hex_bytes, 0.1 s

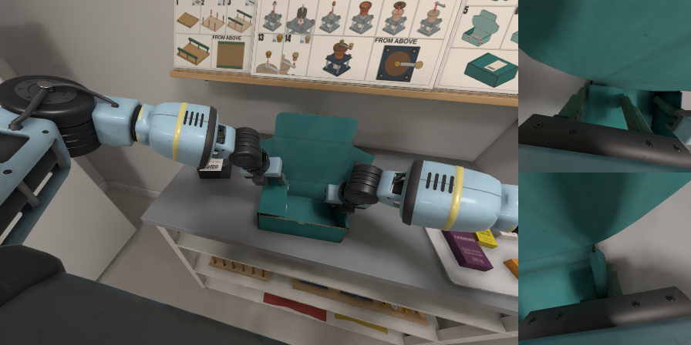R 254 493 366, 8 91 41, 98 -1 -19, 9. L 42 427 410, 36 87 34, 92 -26 -29, 64. Base. Head 14 44. Camera 517, 0 69 72, 100 0 0

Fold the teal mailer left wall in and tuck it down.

800800800800800800EDA7FD80B7F88008008007E8800800800800800
